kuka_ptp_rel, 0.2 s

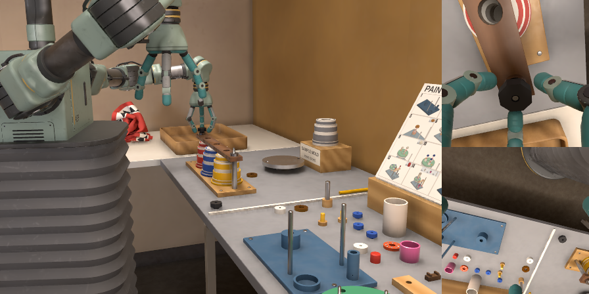R joints 117 42 -78 122 -102 129 131, 342 -170 370, 0 0 -100, 0 100 0, 142, tips 0 -82 147, 71 41 147, -71 41 147. L joints 66 78 -58 69 -137 118 158, 407 654 151, 0 0 -100, -87 -48 0, 45, tips 0 30 147, 27 -15 147, -26 -15 147. Torso joints 388. Base. Camera 414 -1198 473, 4 98 -21, 100 -4 -2

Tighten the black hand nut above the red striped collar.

L: PTP_REL {A1 -0.19, A2 0.05, A3 0.03, A4 0.06, A5 0.16, A6 -0.22, A7 0.15}
L: GRIP(45.4)
